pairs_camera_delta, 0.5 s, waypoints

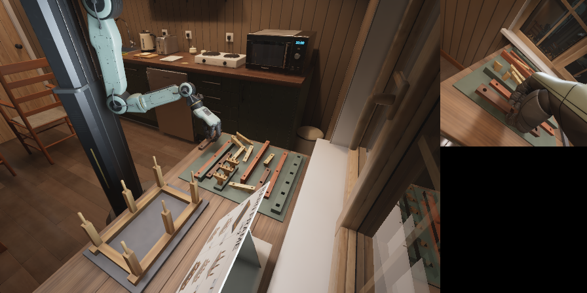R -46 -47 1069, -3 86 51, 87 27 -41, 16, tips 20 37 148, 30 72 150, 9 72 150, -13 45 71. Base. Camera 594, -2 -82 -57

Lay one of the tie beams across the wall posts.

position x=-18 y=-48 z=-82 rotation rx=+0.2 ry=+7.5 rz=+5.0 grip=-15 thumb thumb_x=+4 thumb_y=+33 thumb_z=-13 index index_x=-2 index_y=-17 index_z=-6 middle middle_x=-1 middle_y=-16 middle_z=-7 ring ring_x=+0 ring_y=+0 ring_z=+0 | base forward=+0 left=+0 turn_left=+0.0
